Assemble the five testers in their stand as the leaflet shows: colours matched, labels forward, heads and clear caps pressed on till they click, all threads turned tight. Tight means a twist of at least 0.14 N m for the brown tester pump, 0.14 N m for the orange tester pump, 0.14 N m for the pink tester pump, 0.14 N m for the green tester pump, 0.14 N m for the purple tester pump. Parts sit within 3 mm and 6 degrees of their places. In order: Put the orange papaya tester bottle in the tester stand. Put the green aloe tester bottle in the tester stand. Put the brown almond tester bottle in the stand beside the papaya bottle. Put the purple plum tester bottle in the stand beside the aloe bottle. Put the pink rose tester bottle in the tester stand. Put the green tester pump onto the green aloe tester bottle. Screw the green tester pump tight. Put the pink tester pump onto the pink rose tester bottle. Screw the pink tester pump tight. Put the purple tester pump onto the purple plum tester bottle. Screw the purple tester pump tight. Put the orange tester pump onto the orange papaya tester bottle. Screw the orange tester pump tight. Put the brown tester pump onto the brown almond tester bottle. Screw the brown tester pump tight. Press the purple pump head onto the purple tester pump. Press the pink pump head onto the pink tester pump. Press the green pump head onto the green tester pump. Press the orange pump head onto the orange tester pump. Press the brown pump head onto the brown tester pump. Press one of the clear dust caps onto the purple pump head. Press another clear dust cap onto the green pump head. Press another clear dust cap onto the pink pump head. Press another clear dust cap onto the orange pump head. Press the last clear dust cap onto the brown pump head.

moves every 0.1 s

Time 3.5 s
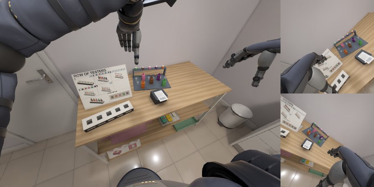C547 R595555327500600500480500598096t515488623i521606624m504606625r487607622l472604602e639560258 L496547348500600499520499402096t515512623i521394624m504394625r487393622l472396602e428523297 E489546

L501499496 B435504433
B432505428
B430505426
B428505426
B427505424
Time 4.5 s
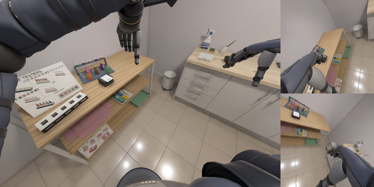C547 R595555327500600500480500598096t515488623i521606624m504606625r487607622l472604602e636560266 L496547348500600500520500402096t515512623i521394624m504394625r487393622l472396602e425523299 E489546

B435505432
B439504437
B443504442
B448503446
B453503452
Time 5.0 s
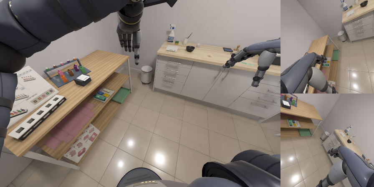C547 R595555327500600500480500598096t515488623i521606624m504606625r487607622l472604602e637560264 L496547348500600500520500402096t515512623i521394624m504394625r487393622l472396602e426523300 E489546

B459502459
L497501502 B466502465
R498500503 B473502472
B480501480
R498500503 L498501503 B487501489
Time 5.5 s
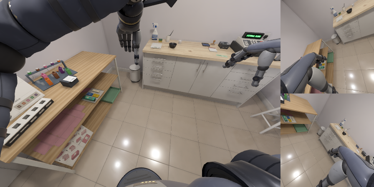C547 R595555327500600500480500598096t515488623i521606624m504606625r487607622l472604602e638560260 L496547348500600500520500402096t515512623i521394624m504394625r487393622l472396602e427523299 E489546

R497500503 L497501503 B494501495
B500501498
L498501502 B507501500
B513501500
B518501499
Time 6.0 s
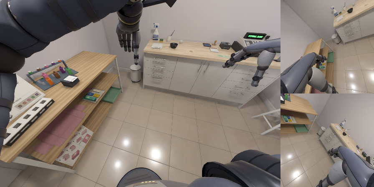C547 R595555327500600500480500598096t515488623i521606624m504606625r487607622l472604602e639560258 L496547348500600500520500402096t515512623i521394624m504394625r487393622l472396602e428523298 E489546

B523501499
B529501500
B535500500
B539500501
B544500504
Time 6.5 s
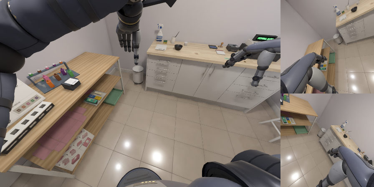C547 R595555327500600500480500598096t515488623i521606624m504606625r487607622l472604602e639560256 L496547348500600500520500402096t515512623i521394624m504394625r487393622l472396602e429523296 E489546

B549500506
B553500506
B556500508
B560500510
R499500501 B564500511
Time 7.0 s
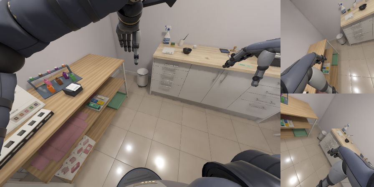C547 R595555327500600500480500598096t515488623i521606624m504606625r487607622l472604602e639560255 L496547348500600500520500402096t515512623i521394624m504394625r487393622l472396602e429523295 E489546

B567500512
B569500514
B571500515
B573500516
B575500517
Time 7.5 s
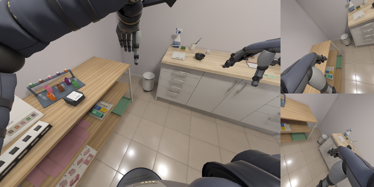C547 R595555327500600500480500598096t515488623i521606624m504606625r487607622l472604602e640560254 L496547348500600500520500402096t515512623i521394624m504394625r487393622l472396602e429523294 E489546

B575501519
B576501519
B576501518
B576501517
B574501518
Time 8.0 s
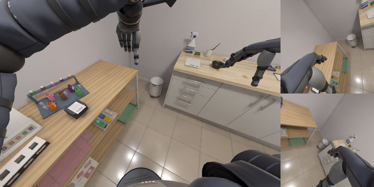C547 R595555327500600500480500598096t515488623i521606624m504606625r487607622l472604602e640560254 L496547348500600500520500402096t515512623i521394624m504394625r487393622l472396602e429523294 E489546

B573501517
B572501517
B570501516
B567501515
B564501515
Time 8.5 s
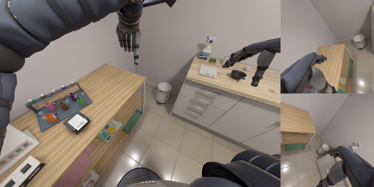C547 R595555327500600500480500598096t515488623i521606624m504606625r487607622l472604602e639560258 L496547348500600500520500402096t515512623i521394624m504394625r487393622l472396602e428523297 E489546

B562500514
B558500513
B554500513
B549501513
B545500511
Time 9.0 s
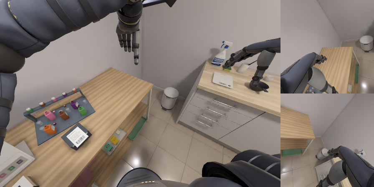C547 R595555327500600500480500598096t515488623i521606624m504606625r487607622l472604602e639560258 L496547348500600500520500402096t515512623i521394624m504394625r487393622l472396602e428523297 E489546

B540500509
B536500508
B530500509
B525500506
B519500505
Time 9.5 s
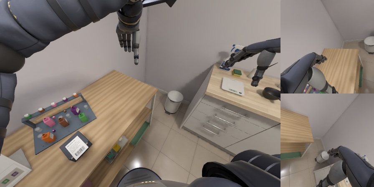C547 R595555327500600500480500598096t515488623i521606624m504606625r487607622l472604602e639560257 L496547348500600500520500402096t515512623i521394624m504394625r487393622l472396602e428523296 E489546

B514500504
B508500502
hold
hold
hold
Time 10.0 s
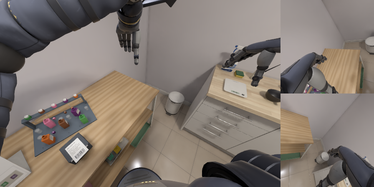C547 R595555327500600500480500598096t515488623i521606624m504606625r487607622l472604602e639560259 L496547348500600500520500402096t515512623i521394624m504394625r487393622l472396602e428523298 E489546

E510501
E532502
E563504
E596506
E624507
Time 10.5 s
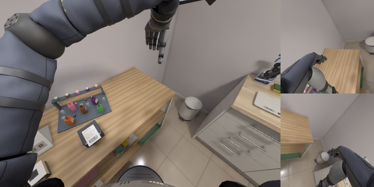C547 R613554306500600500501500600096t515488623i521606624m504606625r487607622l472604602e642560230 L521547347500600500499500400096t515512623i521394624m504394625r487393622l472396602e444523312 E501547

E644509
E654509
E652509
E639508
E616507
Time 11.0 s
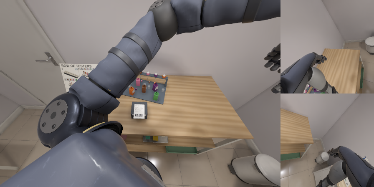C550 R633554207500600500571500571096t515488623i521606624m504606625r487607622l472604602e600559133 L597546302500600500429500429096t515512623i521394624m504394625r487393622l472396602e518522331 E545550

E585505
E550503
hold
hold
hold
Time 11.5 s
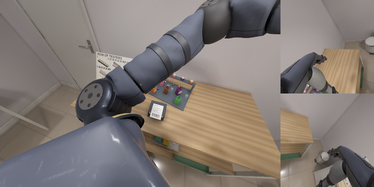C551 R621553170500600500588500547096t515488623i521606624m504606625r487607622l472604602e567558109 L614546271500600500412500453096t515512623i521394624m504394625r487393622l472396602e546522323 E563551

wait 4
Lr500503501
Li501500500m501500500r500525500l501510505
Li502500500m502500500r501555484l504540505
Lr502560458l507562484
Li502500500r502540446l506553457
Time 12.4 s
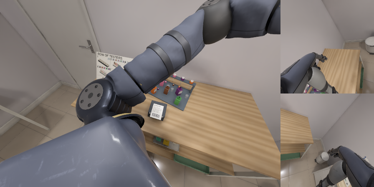C551 R620553170500600500589500546096t515488623i521606624m504606625r487607622l472604602e567558109 L614546271500600500411500454096t515512623i523395624m506394625r489455595l477449600e546522322 E563551

Ll503526455
Ll500503472
Lr501500495l500500493
L499500502500499500500t500495501i500508501m500505500l501500496
L495498508500494500500t500488501i500515501m500512500e494491503
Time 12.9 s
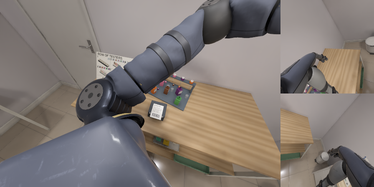C551 R620553170500600500589500546096t515488623i521606624m504606625r487607622l472604602e567559109 L613546271500600500412500452096t515510624i524399625m506396625r490460566l479462561e546522323 E563551

L489499516500487500500i500514501m500512500e487483506
L481511526500479500500t500487500i500511500m500512500e480479511
L475525535500472500500t500487500i500511500m500512500e476479514
L473531540500469500500t500486500i500511500m500512500e474478513
L474532541500468500500t500494500i500504500m500511500e476478508
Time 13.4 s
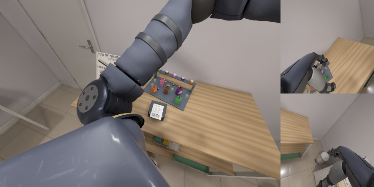C551 R620553170500600500589500546096t515488623i521606624m504606625r487607622l472604602e567558109 L602556288501600500442500419056t515489624i524419626m506416625r491460566l479461560e536511328 E563551

L474532540500468500500t500495500i500504500m500505500e479481505
L474531539500468501500t500501500i500501500m501500500e482484503
L474531539500468501500t500492499i500506499m500503499r500500499l500499499e487492505
L474531539500468500500t500497500i500501500m500502500r499500500l500499500e492502511
L474532540500469500500t500491499i500505499m500505499r500500499l500500499e494510516
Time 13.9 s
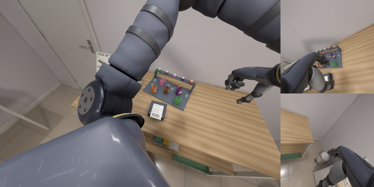C551 R620553170500600500589500546096t515488623i521606624m504606625r487607622l472604602e567559109 L588573309501600500497500400046t515483624i524423625m506422625r490460565l479461559e527506333 E563551

L474532540500469501500t500501500i500498500m500500501r500500501l500500501
L474532540500468501500
L474532539500468501500t500504501
L473532539501468500500
L473531539501468500500
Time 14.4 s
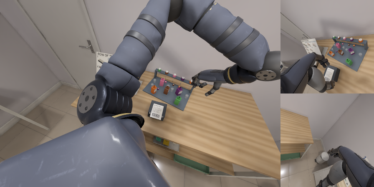C551 R620553170500600500589500546096t515488623i521606624m504606625r487607622l472604602e567559109 L574590330501600500553500415049t515485624i524422625m506421626r490460566l479461560e523515343 E563551

L474531540500469500500e487518520
L474532540500469500500e486521520
L474532540500469500500e483525522
L474532540500468501500
L474532539500468500500
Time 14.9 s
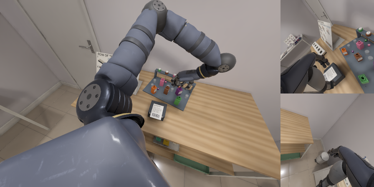C551 R620553170500600500589500546096t515488623i521606624m504606625r487607622l472604602e567559109 L561606349500600500589500454049t515485625i524422625m506421626r490460566l479461560e514527355 E563551

L473532539500469500500
L473531539500469500500
L474531539500469500500e480528514
L474532539500469500500e479531513
L474532540500468500500e482528510
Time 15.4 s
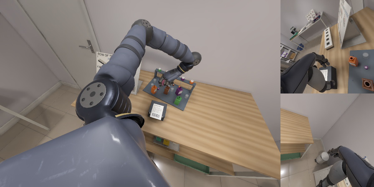C551 R620553170500600500589500546096t515488623i521606624m504606625r487607622l472604602e567559109 L547623369500600500599500510049t515485625i524422625m506421626r490460566l479461560e504541363 E563551

L474532540500468500500e484527507
L474532539500469499500e486529506
L474532538501469499500
L476531535501472500500
L484529524500482500500
